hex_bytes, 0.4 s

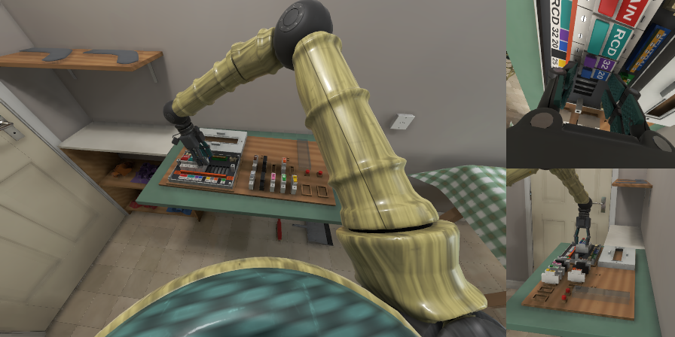R -223 528 579, 28 96 -3, 14 -1 99, 52. Base. Head -12 46. Camera 628, 0 72 69, 100 0 0

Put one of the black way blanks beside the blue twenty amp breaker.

74F7E974780080080088D800800800800800
